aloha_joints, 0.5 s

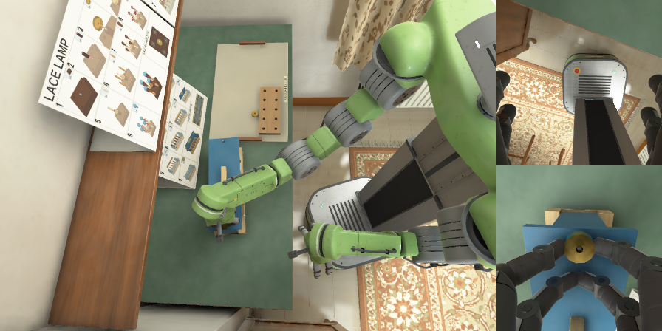R joints -15 34 20 63 113 156 138, 623 -57 154, 0 1 -100, 99 -17 0, 21, tips 18 -18 146, 18 19 146, -18 3 146, -18 -7 146. L joints -16 -55 94 81 105 165 -149, 373 120 178, 1 0 -100, 0 -100 0, 126, tips 18 74 147, 18 -74 147, -18 -74 147, -18 74 147. Torso joints 752. Base. Camera 514 168 1213, -2 -34 -94, -96 27 -8
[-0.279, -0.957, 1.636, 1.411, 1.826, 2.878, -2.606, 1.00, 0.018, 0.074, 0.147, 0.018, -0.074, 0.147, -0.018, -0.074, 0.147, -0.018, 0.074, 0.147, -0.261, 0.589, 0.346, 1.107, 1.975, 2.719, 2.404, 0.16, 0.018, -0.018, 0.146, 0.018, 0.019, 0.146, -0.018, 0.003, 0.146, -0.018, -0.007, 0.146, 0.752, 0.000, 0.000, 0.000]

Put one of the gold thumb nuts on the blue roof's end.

[-0.280, -0.961, 1.637, 1.415, 1.825, 2.878, -2.606, 1.00, 0.018, 0.074, 0.147, 0.018, -0.074, 0.147, -0.018, -0.074, 0.147, -0.018, 0.074, 0.147, -0.263, 0.588, 0.341, 1.112, 1.972, 2.719, 2.432, 0.23, 0.018, -0.023, 0.146, 0.018, 0.024, 0.146, -0.018, 0.010, 0.145, -0.018, -0.013, 0.146, 0.752, 0.000, 0.000, 0.000]
